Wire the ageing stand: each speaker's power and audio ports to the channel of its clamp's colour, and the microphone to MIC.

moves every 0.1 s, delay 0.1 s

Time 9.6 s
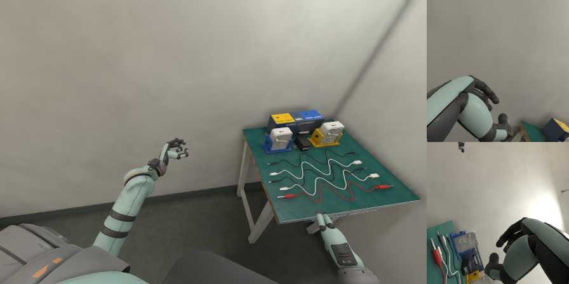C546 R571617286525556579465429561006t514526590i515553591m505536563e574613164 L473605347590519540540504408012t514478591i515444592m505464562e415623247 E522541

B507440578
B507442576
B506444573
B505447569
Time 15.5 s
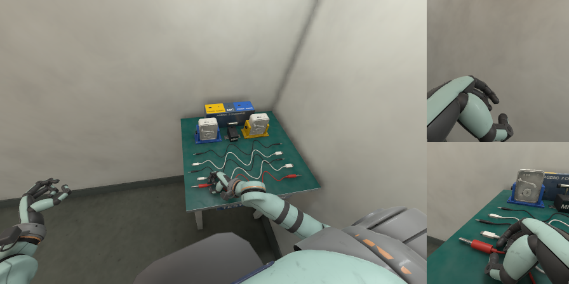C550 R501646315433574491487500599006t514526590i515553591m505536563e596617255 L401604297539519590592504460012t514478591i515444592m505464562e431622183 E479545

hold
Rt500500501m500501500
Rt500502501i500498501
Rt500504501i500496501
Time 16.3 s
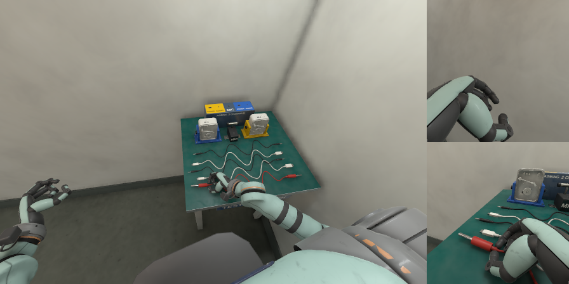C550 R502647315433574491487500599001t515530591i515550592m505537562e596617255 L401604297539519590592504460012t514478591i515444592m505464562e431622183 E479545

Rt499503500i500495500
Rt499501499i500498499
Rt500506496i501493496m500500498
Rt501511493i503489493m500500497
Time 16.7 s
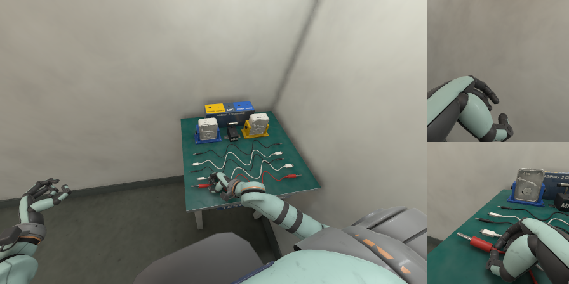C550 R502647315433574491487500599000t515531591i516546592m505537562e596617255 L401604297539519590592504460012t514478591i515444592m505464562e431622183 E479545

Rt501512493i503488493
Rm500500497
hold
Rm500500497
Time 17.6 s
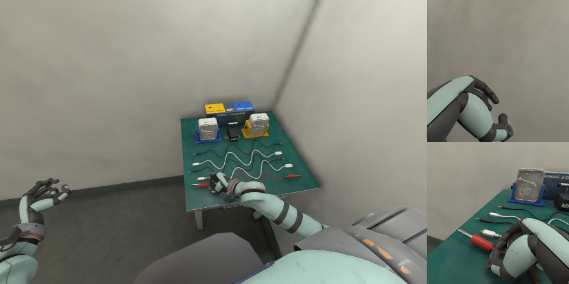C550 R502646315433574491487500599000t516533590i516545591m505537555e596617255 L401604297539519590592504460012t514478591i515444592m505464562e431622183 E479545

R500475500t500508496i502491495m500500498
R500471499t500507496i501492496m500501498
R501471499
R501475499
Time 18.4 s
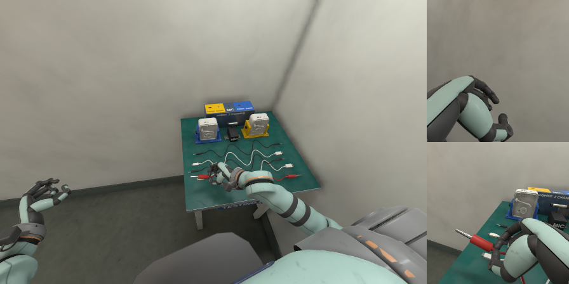C550 R502628315433574492487499599000t514532590i516544592m505538552e596616259 L401604297539519590592504460012t514478591i515444592m505464562e431622183 E479545

Rt502508496i502492495
hold
R501499501500499499500
R503499505500496497500
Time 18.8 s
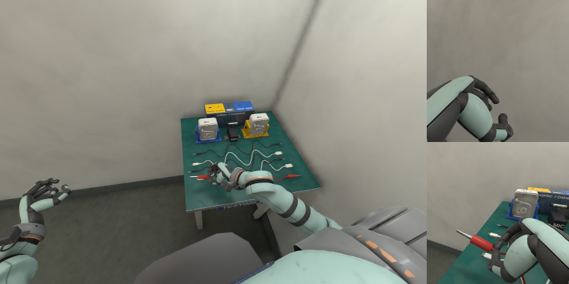C550 R502628315434574491487499599000t514532590i516545592m505538552e596616259 L401604297539519590592504460012t514478591i515444592m505464562e431622183 E479545

R506500512502492492500e504495521
R510500520504488486500e501493529
R514499528506481478500e500488543
R519495537513473467500e496481556
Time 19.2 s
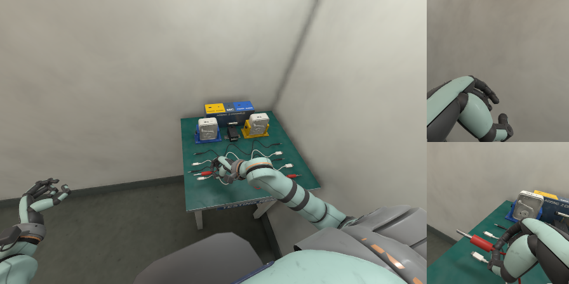C550 R505629321449585486471499596000t514532590i516545592m505538552e597614268 L401604297539519590592504460012t514478591i515444592m505464562e431622183 E479545

R523491545525465457500t502510495i502490494m500500501e492478558
R525486546534463455500t502512493i502488492e492480544
R523483542539466460500t503514492i503487491e498486524
R520482536539471468500t503515491i503485490e506492506
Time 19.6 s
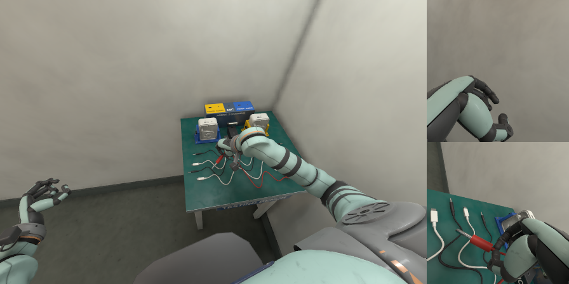C550 R518626342511598516426497567000t514532590i516545592m505538553e595605290 L401604296539519590592504460012t514478591i515444592m505464562e431621182 E479545

R519481533537475476500t503517489i503484488e512496493
R519478533534478483500i504483487e516497487
R518476532530481488500t504518488e516496486
R517475530526485491500e514496488
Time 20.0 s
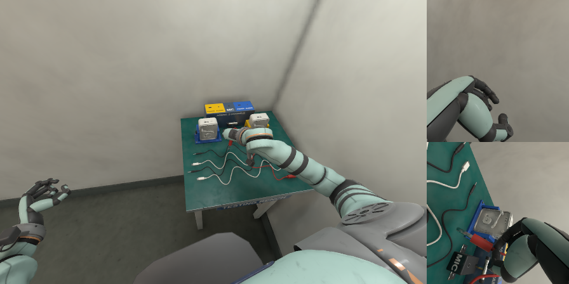C550 R526616359524568569406498534000t514533590i516544592m505538553e599602290 L401604296539519590592504460012t514478591i515444592m505464562e431621183 E479545

R516475527521489494500e511496492
R513478521515492496500e507497495
R509483514510495498500e504498498
R504490506t503517490i503484489e502499499
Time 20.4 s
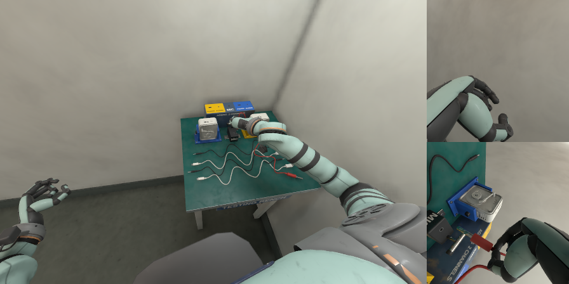C550 R532605371516544588402499518000t514533590i516544592m505538553e604600286 L401604296539519590591504460012t514478591i515444592m505464562e431622183 E479545

Rt503515491i503486490m500500499e500500499
R500498499501500500500t502511494i502490493
Rt502509495i502491494
hold
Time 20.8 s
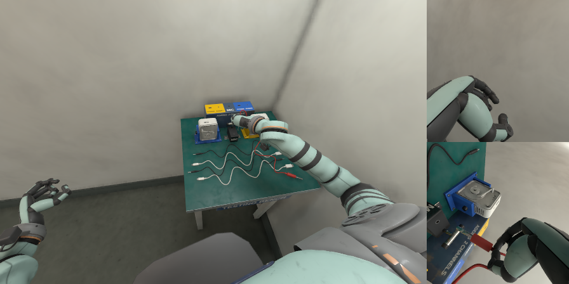C550 R533604373515541590401499517000t514533590i516544592m505538552e605599286 L401604297539519590592504460012t514478591i515444592m505464562e431622183 E479545

hold
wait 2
R500498498
hold
hold
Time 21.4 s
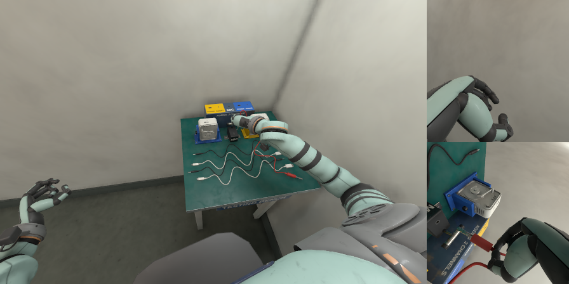C550 R533604372515541590401498517000t514533590i516544592m505538552e605600286 L401604297539519590592504460012t514478591i515444592m505464562e431621183 E479545

R500499499
R499500500
R498504506502500499500
R497510512504500499500
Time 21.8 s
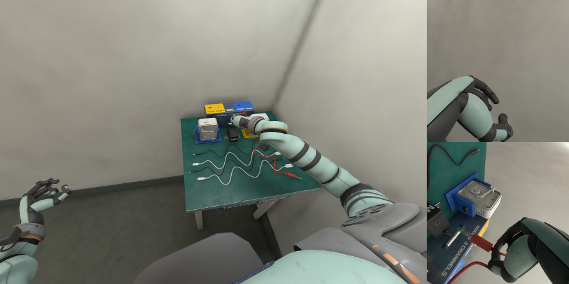C550 R532605373515541590401499517000t514533590i516544592m505538552e605600286 L401604297539519590592504460012t514478591i515444592m505464562e431621183 E479545

R497517513504500499500
R497522510
R499519506502500500500m500500501
R499513502501500500500
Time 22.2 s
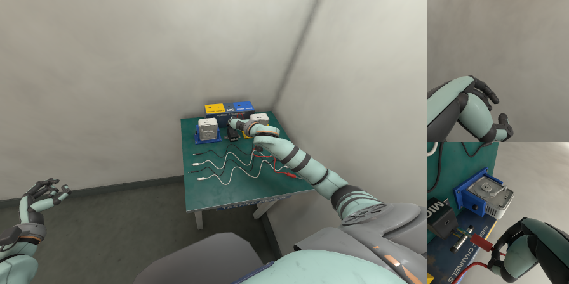C550 R531614378515537592401499517000t514533590i516544592m505538552e601604286 L401604297539519590592504460012t514478591i515444592m505464562e431621183 E479545

R500506499
hold
hold
R499499501499500499500
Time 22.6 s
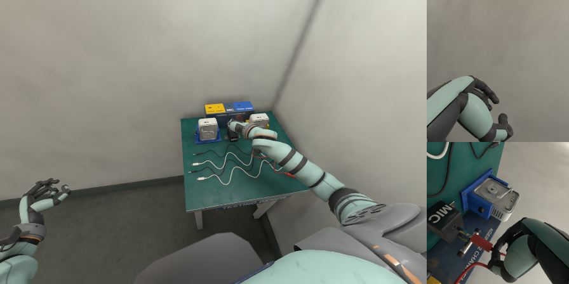C550 R531617379516536592401499517000t514533590i516544592m505538553e599605285 L401604297539519590592504460012t514478591i515444592m505464562e431621183 E479545

R499501502498500499500
R500501501498500499500
R500501499
R500503499
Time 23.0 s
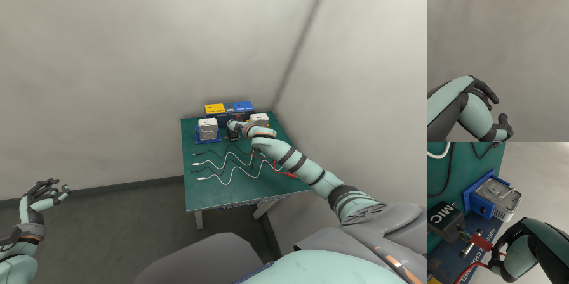C550 R531617380516538591401501517000t514533590i516544592m505538553e599604286 L401604297539519590592504460012t514478591i515444592m505464562e431621183 E479545

R500504499
R500502499
hold
hold
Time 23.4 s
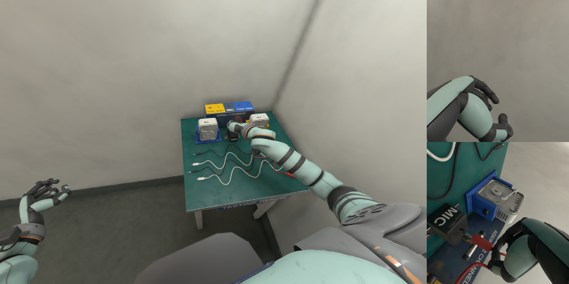C550 R531619380516538591401501517000t514533590i516544592m505538553e599605286 L401604297539519590592504460012t514478591i515444592m505464562e431621183 E479545

hold
hold
R500503499t502510495i502490494
R500507499
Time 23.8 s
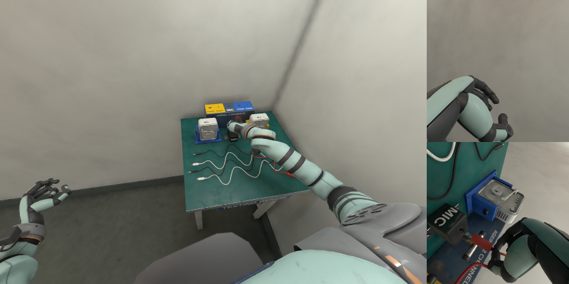C550 R531620380516538591401501517000t514533590i516544592m505538553e598605286 L401604297539519590592504460012t514478591i515444592m505464562e431621183 E479545

R500508499t502510494
R500508499t502511494i502489493
R501508499t503513492i503487491
R501508500t503515490i503485489
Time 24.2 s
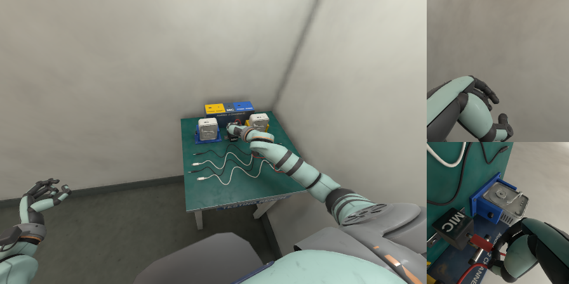C550 R531623380516538591401501517000t513533590i516545592m505538553e598607285 L401604297539519590592504460012t514478591i515444592m505464562e431622183 E479545

R501509500t504517489i504484488
R501509501t504519488i504482486
R501509501t505520486i505481484
R501508501
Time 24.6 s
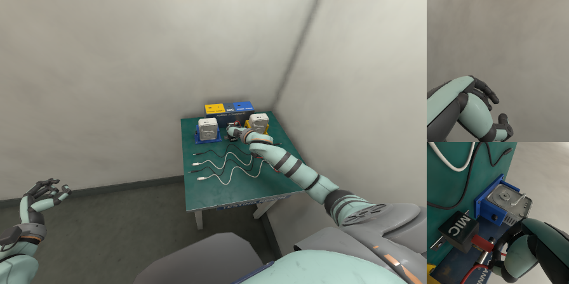C550 R531626380516538591401500517000t512533590i516545592m505538553e597607285 L401604297539519590592504460012t514478591i515444592m505464562e431622183 E479545

R501507501
hold
hold
R501502501
R501499501
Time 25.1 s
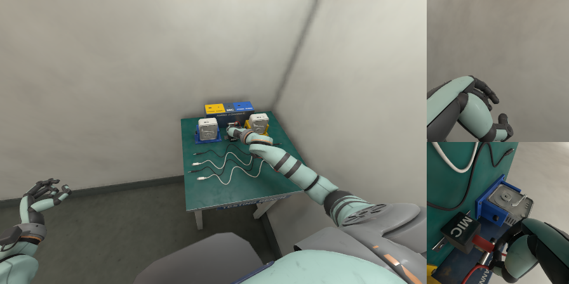C550 R531626380516538591401500517000t512533590i516545592m505538553e597608285 L401604297539518590592504460012t514478591i515444592m505464562e431622184 E479545

R501497501
R501495501
hold
hold
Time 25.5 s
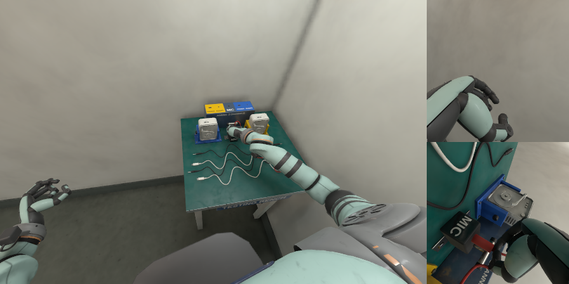C550 R531626380516538591401501517000t513533590i516544592m505538553e597607284 L401604297539519590592504460012t514478591i515444592m505464562e431622183 E479545

R500498499
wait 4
Rt505516490i504485488m500499501
Rt503505496i501496495m500499503
Rt502494500i499507499m500498506
Rt502492501i499509500m500499507
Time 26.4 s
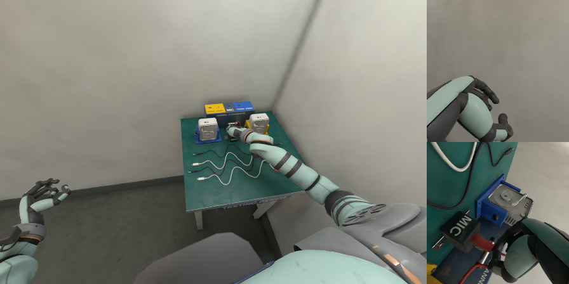C550 R531626380516538591401501517000t514532589i516546591m506537556e597607284 L401604297539519590592504460012t514478591i515444592m505464562e431621183 E479545

Rt501491501i499510500
Rt500495501i499505501m500501504
Rt500499500i500501500
R500498498
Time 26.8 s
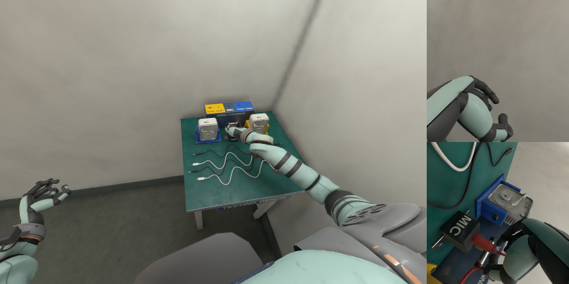C550 R531626380516538591401501517008t515524591i515555592m506536562e597607284 L401604297539519590592504460012t514478591i515444592m505464562e431621183 E479545

R500494494
R499489489t500501500i500498500
R497484482t500503499i500497499
R495481475t500501500i500499500
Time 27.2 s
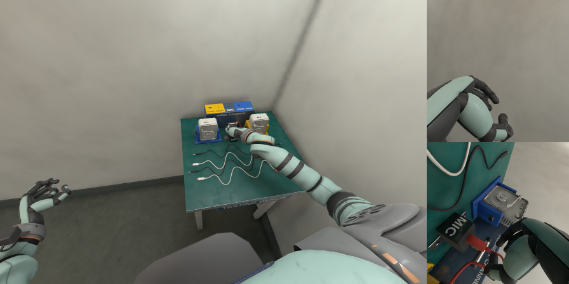C550 R531623376516538591401501517007t515526590i515553592m506537562e598607283 L401604297539519590592504460012t514478591i515444592m505464562e431621183 E479545

R494477470t500503499i500497499m500500499
R494474466t501508497i502493497m500500497
R495476469t500499500i500500501m499500500
R496480475i499503501m500500501
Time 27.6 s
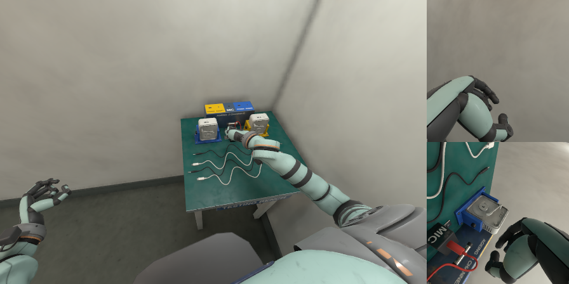C550 R528613363516538591401501517000t515531589i516548590m506537561e600608277 L401604297539519590592504460012t514478591i515444592m505464562e431621183 E479545

R497488485m500500502
Rt500498501
R500498499
hold
hold
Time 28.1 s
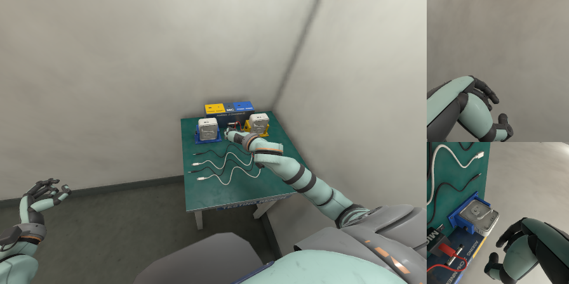C550 R527609358516538591401501517005t515526590i515553591m505537562e601609275 L401604297539519590592504460012t514478591i515444592m505464562e431622183 E479545

R498500499499500502500
R490504499495501506500e493504504
R478509498488503512500e485506511
R465513496482505518500e476508518
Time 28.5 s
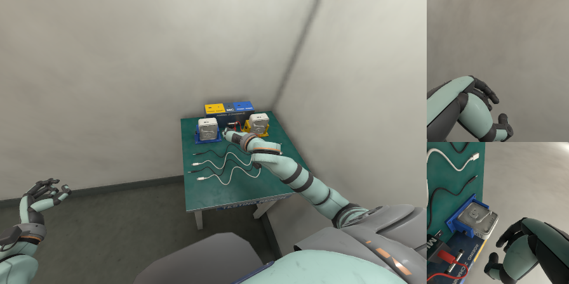C550 R524611358515545588402495519006t515526590i515553591m505537562e599610276 L401604297539519590592504460012t514478591i515444592m505464562e431622183 E479545

R451515493476506522500e468508524
R439515488471507524500e461506530
R430511481468508524500e455503533
R424507474467509523500e450499533
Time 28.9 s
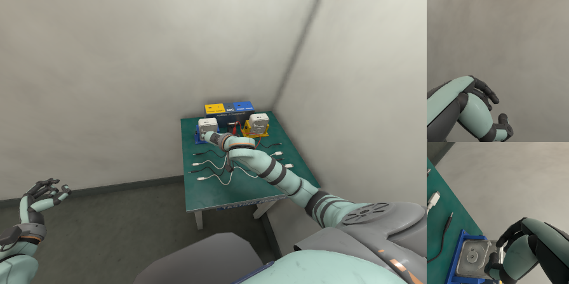C550 R500619353502578563410474535006t515526590i515553591m505537562e585613286 L401604297539519590592504460012t514478591i515444592m505464562e431621183 E479545

R424502468468509519500e448493532
R428497464470510515500e448488530
R436494463474510511500e450485526
R446493465479510507500e455483521
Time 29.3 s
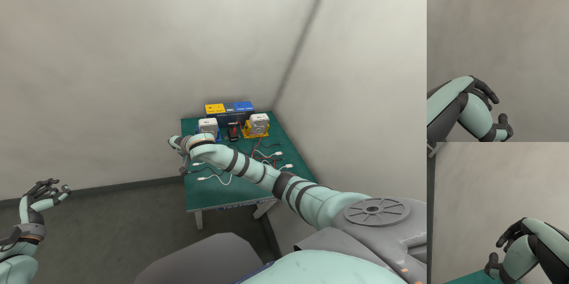C550 R467621337485596522425474561006t515526590i515553591m505537562e562611299 L401604296539519590592504460012t514478591i515444592m505464562e431621183 E479545

R458492470484509505500e462483516
R470493477489508503500e471486511
R482495484494505502500e481490507
R492496491497502501500e491495504
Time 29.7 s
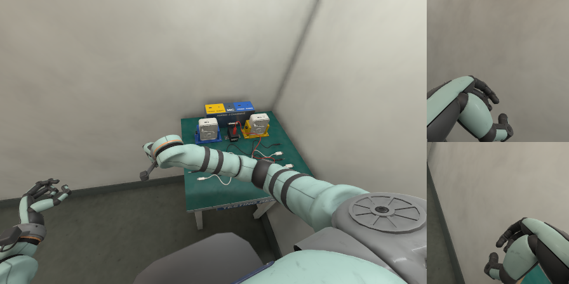C550 R449619324481598503436485576006t515526590i515553591m505537562e543603307 L401604296539519590592504460012t514478591i515444592m505464562e431621183 E479545

Re497498501
hold
R501499500
hold
